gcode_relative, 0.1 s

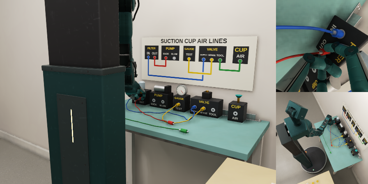R 559 204 39, 67 -9 -74, 73 -10 67, 23, tips 0 29 105, 12 7 149, -14 8 150. Base. Camera -672 -519 376, 84 50 -20, 51 -86 0

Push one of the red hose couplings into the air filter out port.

G91 G1 X0.0 Y0.0 Z0.0 A0.0 B0.0 C0.0 S8.1
M100 (index) 8.2 5.3 4.0
M100 (middle) -8.4 4.9 3.9
